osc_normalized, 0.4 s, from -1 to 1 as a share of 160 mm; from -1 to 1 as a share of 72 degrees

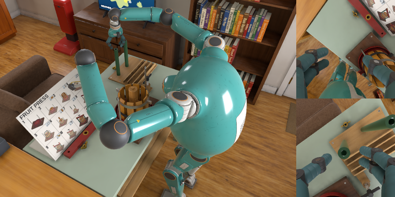R 640 -204 244, 15 -12 -98, -51 -86 2, 48, tips 0 -33 146, 12 32 147, -12 31 147. L 356 360 368, 1 0 -100, 65 -76 1, 60, tips 0 39 145, 12 -38 147, -12 -38 147. Base. Camera -183 878 1129, 33 -62 -71, -88 -48 0

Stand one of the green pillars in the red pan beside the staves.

[0.022, 0.024, -0.103, 0.000, 0.000, 0.000, 0.41, 0.000, 0.029, 0.000, 0.000, -0.028, -0.004, 0.000, -0.038, 0.000, 0.000, 0.000, 0.000, 0.000, 0.000, 0.000, 0.04, 0.000, 0.000, 0.000, 0.000, 0.000, 0.000, 0.000, 0.000, 0.000, 0.000, 0.000, 0.000]
